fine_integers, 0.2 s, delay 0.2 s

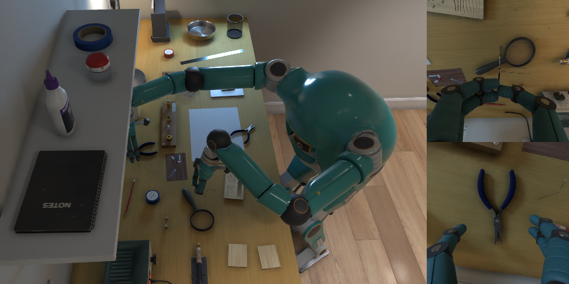R 685 -353 38, 0 1 -100, 20 98 1, 109, tips 0 -64 146, 12 62 147, -12 62 147. L 588 -6 117, 25 -14 -96, 53 85 1, 0, tips 0 7 129, 12 -6 131, -12 -6 130. Base. Camera 1008 780 1294, -36 -58 -73, -86 51 1
68471,-35295,3821,-3098,-31244,-82,10942,0,-6430,14600,1151,6204,14692,-1152,6239,14710,58784,-581,11717,7917,27450,-969,0,0,737,12939,1152,-568,13052,-1151,-571,13034,0,0,0

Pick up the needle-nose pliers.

68470,-35294,3817,-3098,-31243,-81,8312,0,-5366,14578,1152,4348,14553,-1152,4471,14669,58785,-582,11716,7916,27450,-969,0,0,576,12881,1152,-274,12854,-1151,-179,12740,-2,-4,0
